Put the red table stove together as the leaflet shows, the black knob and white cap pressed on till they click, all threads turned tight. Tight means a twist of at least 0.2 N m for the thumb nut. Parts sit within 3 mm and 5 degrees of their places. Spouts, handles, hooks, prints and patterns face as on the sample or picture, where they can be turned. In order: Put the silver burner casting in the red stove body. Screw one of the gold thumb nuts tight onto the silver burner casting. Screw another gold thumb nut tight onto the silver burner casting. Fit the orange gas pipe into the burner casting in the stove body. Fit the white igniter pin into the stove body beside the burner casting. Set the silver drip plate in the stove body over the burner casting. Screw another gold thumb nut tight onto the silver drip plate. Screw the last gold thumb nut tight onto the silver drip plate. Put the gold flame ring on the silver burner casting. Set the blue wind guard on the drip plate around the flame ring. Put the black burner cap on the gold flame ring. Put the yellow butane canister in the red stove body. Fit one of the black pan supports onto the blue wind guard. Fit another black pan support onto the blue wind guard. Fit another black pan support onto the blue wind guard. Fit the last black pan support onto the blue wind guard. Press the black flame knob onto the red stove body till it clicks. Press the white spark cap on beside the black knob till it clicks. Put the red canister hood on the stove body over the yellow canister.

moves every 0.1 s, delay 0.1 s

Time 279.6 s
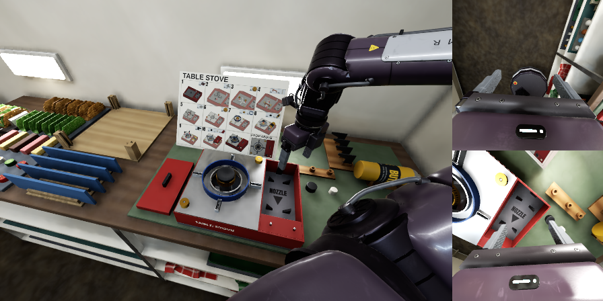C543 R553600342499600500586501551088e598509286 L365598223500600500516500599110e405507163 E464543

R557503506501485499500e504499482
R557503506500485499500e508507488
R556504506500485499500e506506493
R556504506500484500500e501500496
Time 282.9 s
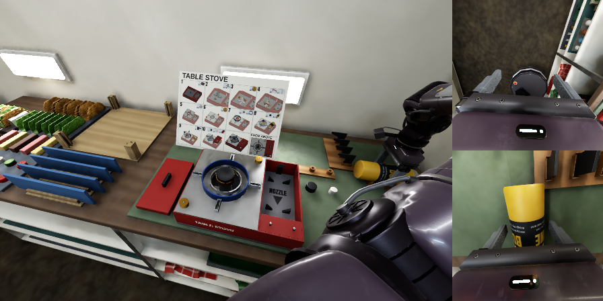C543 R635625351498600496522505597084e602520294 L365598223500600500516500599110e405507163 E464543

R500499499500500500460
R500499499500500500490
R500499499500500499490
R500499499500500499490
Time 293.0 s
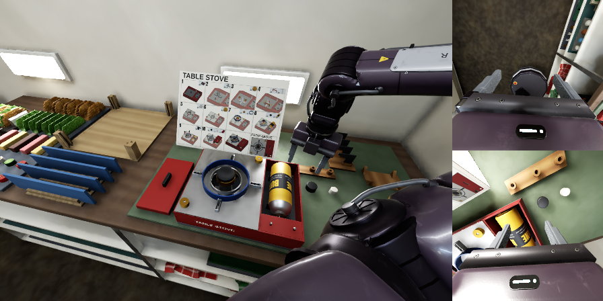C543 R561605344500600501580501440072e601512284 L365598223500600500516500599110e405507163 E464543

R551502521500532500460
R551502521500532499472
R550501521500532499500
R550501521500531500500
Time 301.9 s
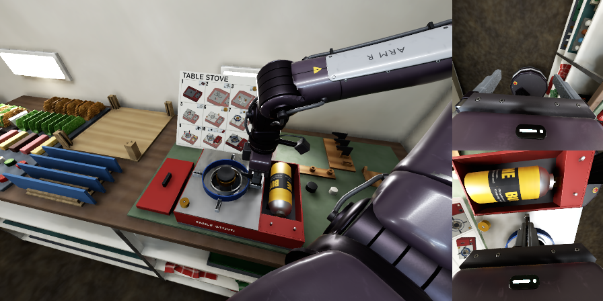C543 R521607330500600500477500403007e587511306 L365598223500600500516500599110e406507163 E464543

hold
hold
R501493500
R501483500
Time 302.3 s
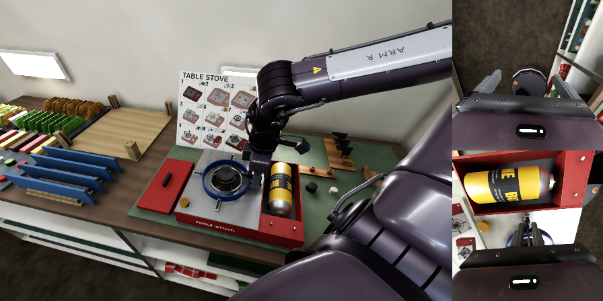C543 R521607330500600499477499403016e587511306 L365598223500600500516500599110e406507163 E464543

R501474500
R503469500
R512473504
R524482510e508495482
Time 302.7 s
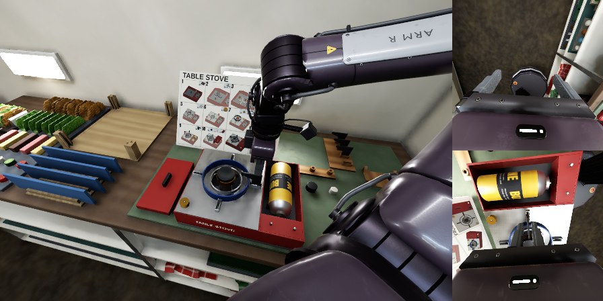C543 R522595331500600500478500403016e589508301 L365598223500600500516500599110e406507163 E464543

R536493518e508493477
R546502523500500499504e509497479
R550507524e510503485
R551509524e509503488
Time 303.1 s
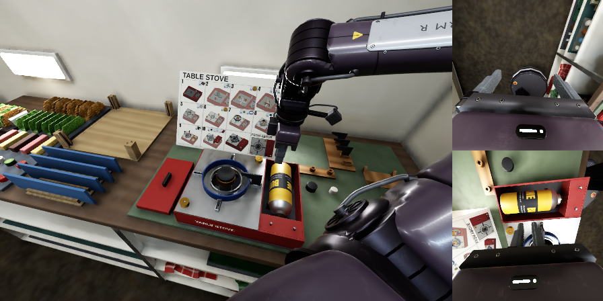C543 R539593339500600499477499403016e593507292 L365598223500600500516500599110e406507163 E464543

R551509525e506501491
R551509525e503500495
R551509525e500499499
R550508524e499499502
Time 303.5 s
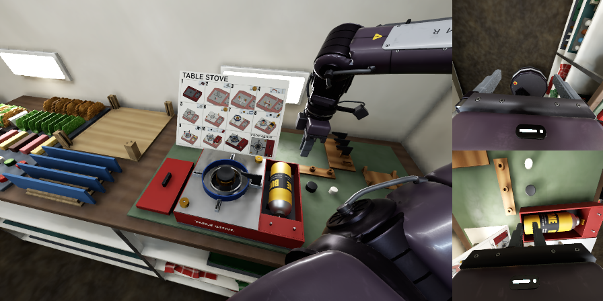C543 R558597349500600499477499403020e596508287 L365598223500600500516500599110e406507163 E464543

R550508524e499501506
R551508524e498502511
R550509525e496503514
R550509525
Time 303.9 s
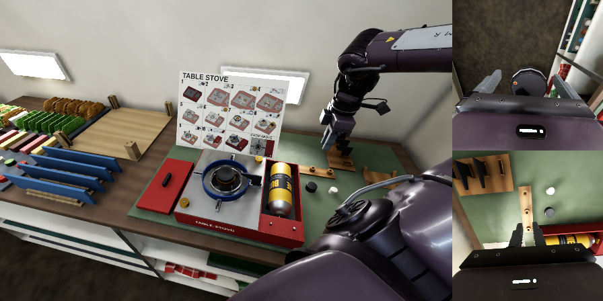C543 R583601361500600499477499403020e596509290 L365598223500600500516500599110e405507163 E464543

R550509525501500500500
R550508524
R548509523
R545510521
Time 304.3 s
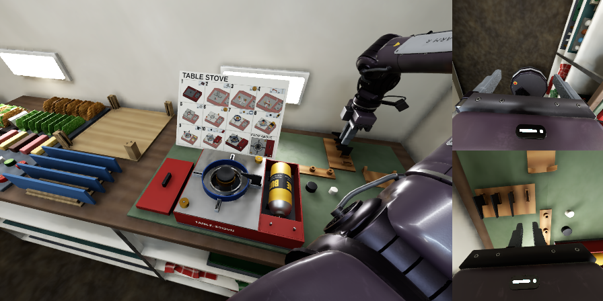C543 R605605372500600500477500403020e594512298 L365598223500600500516500599110e405507163 E464543

R532513516
R516517508
R506513502
hold
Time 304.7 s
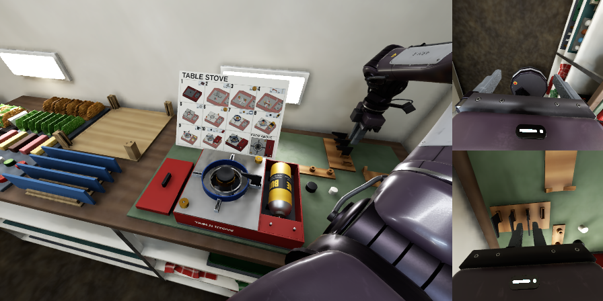C543 R616612378500600500477499403020e592519307 L365598223500600499516500599110e405507163 E464543

hold
R499499499
hold
R499504498
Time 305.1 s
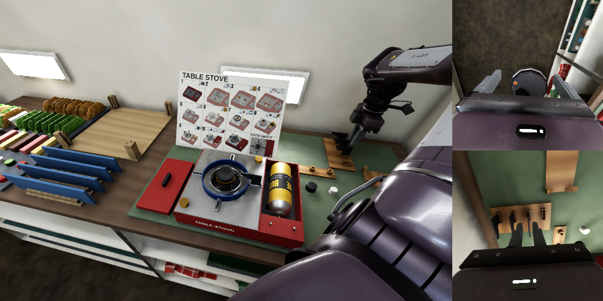C543 R617612379500600500477500403020e593520308 L365598223500600500516500599110e405507163 E464543

R498511497
R499517497
R499520498
R500518498
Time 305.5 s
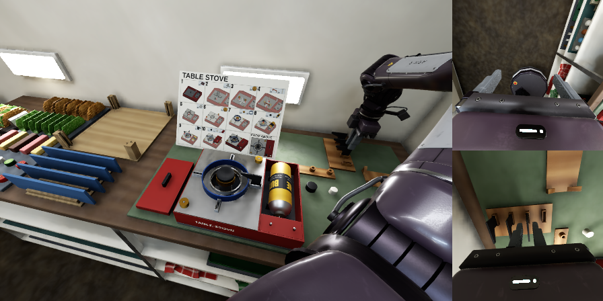C543 R616618378500600500477500403020e594522308 L365598223500600500516500599110e405507163 E464543

R500514498
R500508499
hold
R499499499
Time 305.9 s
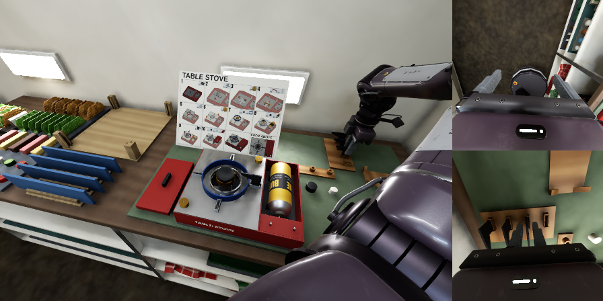C543 R616624378500600500477500403020e595526309 L365598223500600499516500599110e405507163 E464543

hold
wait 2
R500499499500500500480
hold
hold
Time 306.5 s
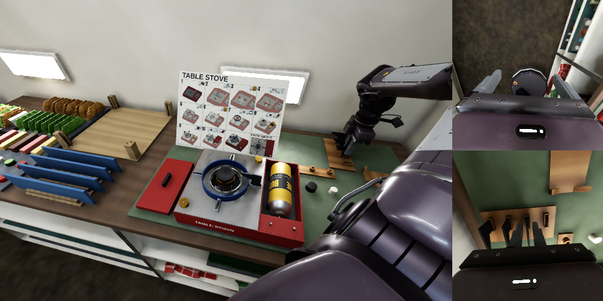C543 R616624378500600500477500403020e595526309 L365598223500600500516500599110e405507163 E464543

hold
hold
hold
hold
hold
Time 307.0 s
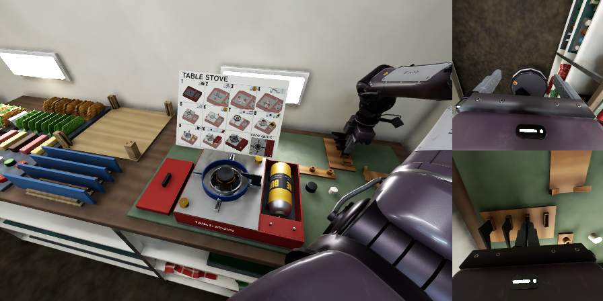C543 R616624378500600500477500403003e595526309 L365598223500600500516500599110e405507163 E464543

R500491498
R500483498
R499478499
R499477498
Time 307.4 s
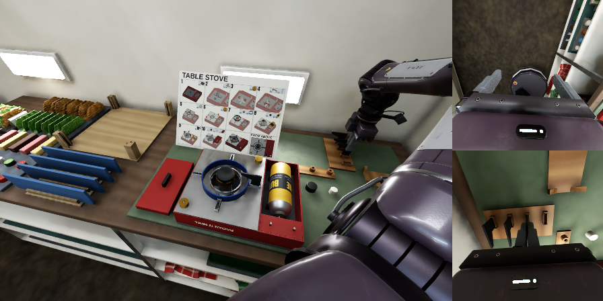C543 R616619378500600500477500403003e595524308 L365598223500600499516501599110e405507163 E464543

R496477498500498500500
R491479497500496500500
R479482494500492500500
R466485492500487500500e494481489
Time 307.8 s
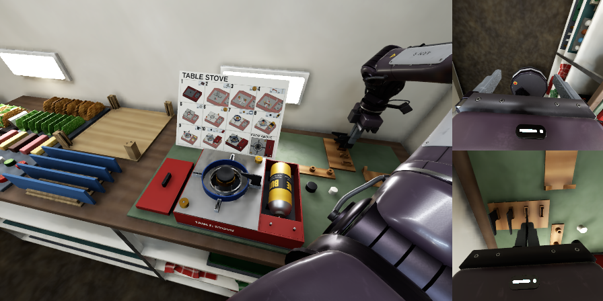C543 R613610377500600500482500402003e593519306 L365598223500600499516500599110e405507163 E464543

R455487490500482500500e492480489
R449489489500479500500
R447490489500479500500
R446490489500479500500
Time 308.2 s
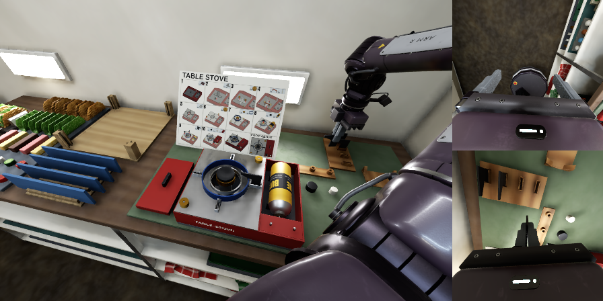C543 R593605374501600500510500401003e591510301 L365598223500600499516500599110e405507163 E464543

R446490488500478501500
R447490488500478501500
R447491489500479500500e491494503
R447491489499479500500e493498507
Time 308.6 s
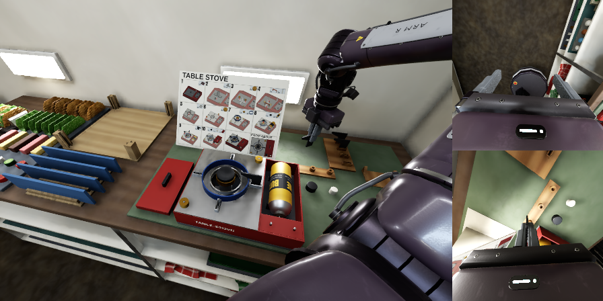C543 R569601369501600500542500409003e587505298 L365598223500600499516500599110e406507163 E464543

R448490489499479500500e491498508
R447491489500478501500e491500511
R447491489500478501500e489500513
R448490489500479500500e486502516
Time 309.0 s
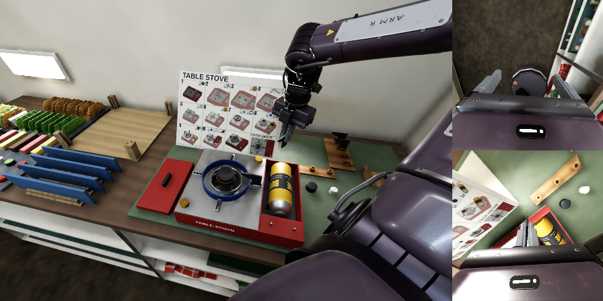C543 R545598364501600500570500428003e584504301 L365598223500600499516500599110e406507163 E464543

R448491489500479500500e481500516
R447491489500479501500e478499517
R447490489499479501500e476500518
R450492489499480501500e473500517
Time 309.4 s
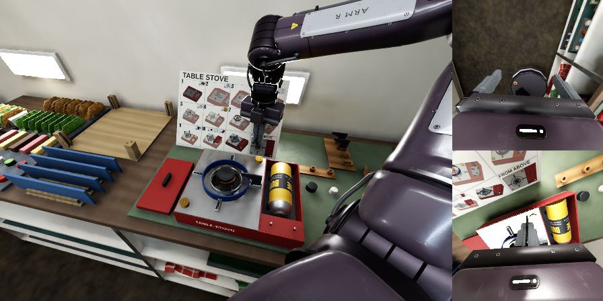C543 R522594360501600500589499454003e576504308 L365598223500600500516500599110e406507163 E464543

R459501491500483500500e475502516
R470511494500488500500e482508518
R484519497500493501500
R496521499
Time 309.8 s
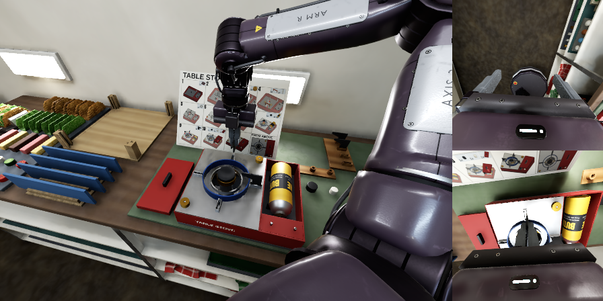C543 R505596357502600500597498476003e566505316 L365598223500600500516500599110e406507163 E464543

R501513499
hold
hold
hold
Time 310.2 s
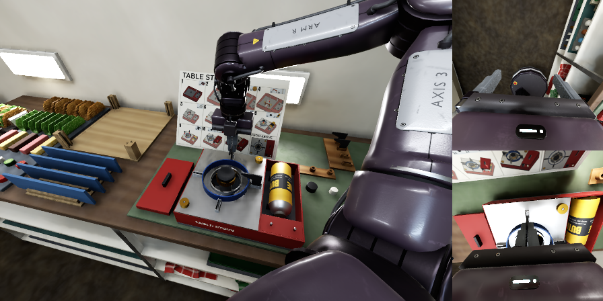C543 R505601356501600500597499477003e565508318 L365598223500600500516500599110e406507163 E464543

R501499500
hold
R502500500
R502500500
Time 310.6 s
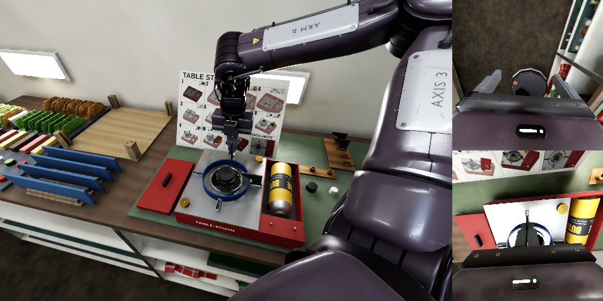C543 R505601356501600500597499477003e566508318 L365598223500600500516500599110e406507163 E464543

hold
R501499500
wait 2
R501501500
R501503500
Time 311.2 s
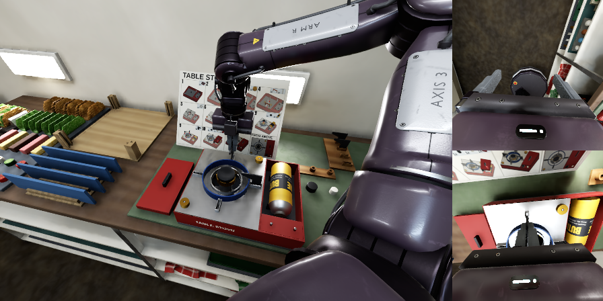C543 R505601357501600500597499477003e566508318 L365598223500600500516500599110e406507163 E464543

R501504500
R501505500
R501505500501499501500
R501505500
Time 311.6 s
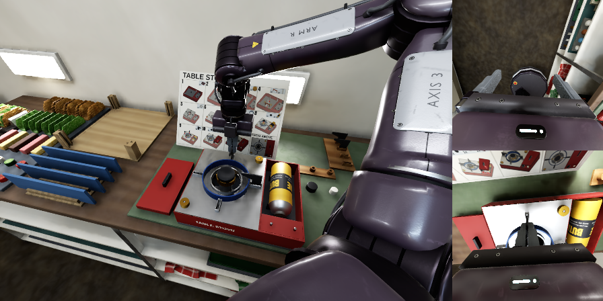C543 R505603357501600500597499477003e565508319 L365598223500600500516500599110e406507163 E464543

R502505499500500500500
R502505499
R501505500
R501506501
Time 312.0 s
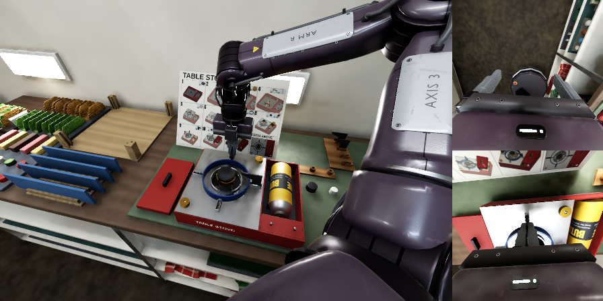C543 R505606357501600500597500477003e566509320 L365598223500600500516500599110e406507163 E464543

R501505501
R501504501
hold
hold
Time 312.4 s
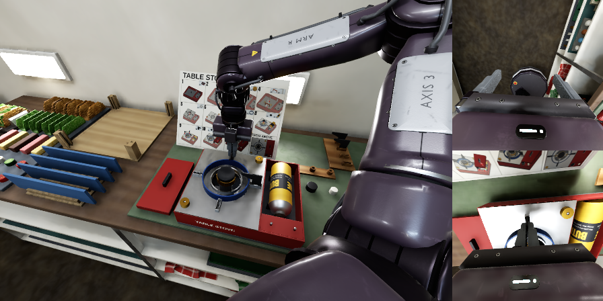C543 R505607357501600500597499477003e565510320 L365598223500600500516500599110e406507163 E464543

hold
R501500500500500500500
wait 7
R501500500500500500513
hold
hold
hold
hold
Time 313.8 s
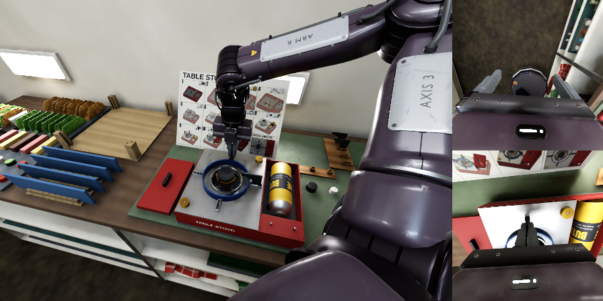C543 R505607357501600500597499477003e565510320 L365598223500600500516500599110e406507163 E464543

hold
R501497499
R501490499501500500500
R502482500
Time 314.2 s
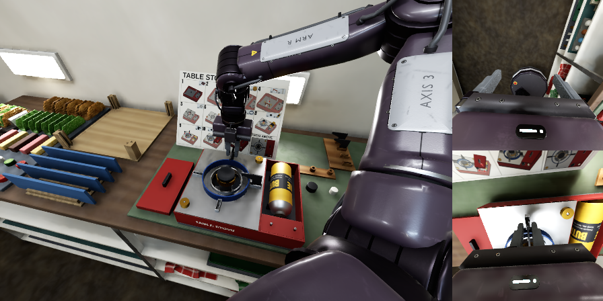C543 R505607357501600500597499477016e565510320 L365598223500600500516500599110e406507163 E464543

R502474500
R504471500500501500500
R511474502500504500500
R522481505500508500500
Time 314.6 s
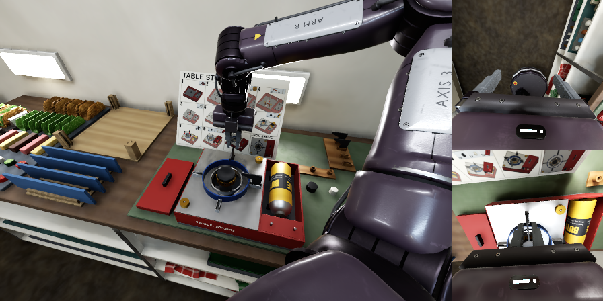C543 R506597357501600501597499477016e566506316 L365598223500600500516500599110e406507163 E464543

R536493509500514501500
R546503512500518500500
R551507514500519500500e522506491
R551507514500519500504e518501487
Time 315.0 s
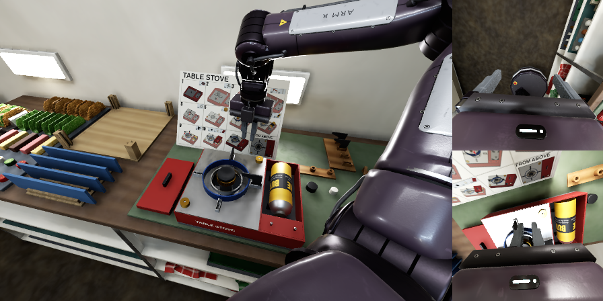C543 R520593361500600501591500458016e576508313 L365598223500600500516500599110e406507163 E464543

R550506513500520500500e516502489
R550506512500520500500e513501489
R551507513500520499500e512502491
R551506513501520499500e512506495
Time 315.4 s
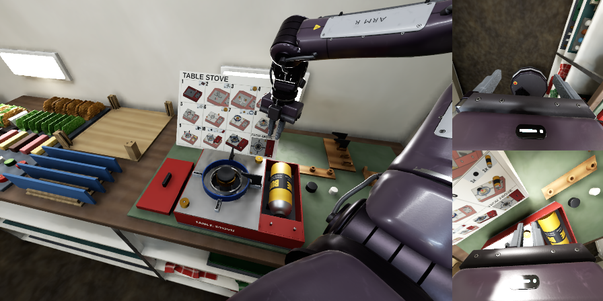C543 R542596367500600500574500433016e584509307 L365598223500600500516500599110e406507163 E464543

R550507513501520500500e510507496
R550507513500519500500e503501497
R550506513500519500500e501501500
R550505513501519499500
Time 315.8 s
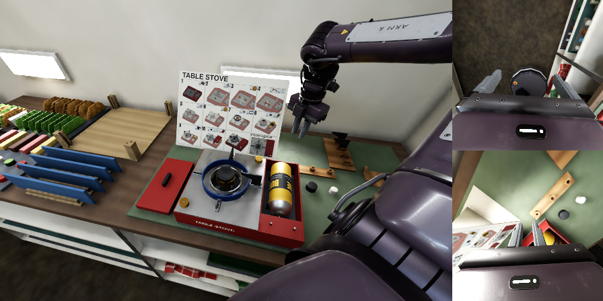C543 R564600374500600500551500414020e588511304 L365598223500600500516500599110e405507163 E464543

R550507512500520499500
R550507513500520500500
R550507513500519500500
R550506513500520500500
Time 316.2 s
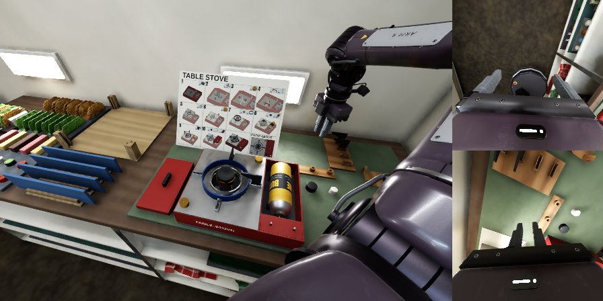C543 R586603380500600500522500403020e590515306 L365598223500600500516500599110e406507163 E464543

R550506513501520499500
R548507512501519499500
R544507511500517500500
R537509509500515500500
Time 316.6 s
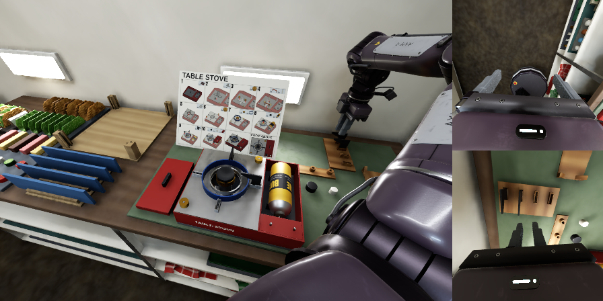C543 R608606386500600500492500400020e589522313 L365598223500600500516500599110e405507163 E464543

R523513505501509499500
R510514502501504499500
R503508500
hold
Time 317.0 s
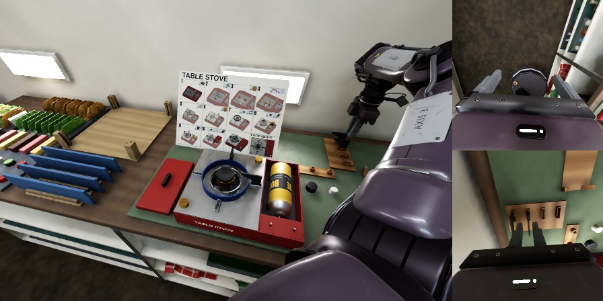C543 R619611389500600500478500402020e587529319 L365598223500600499516500599110e405507162 E464543

hold
hold
hold
R499498497
R498498497
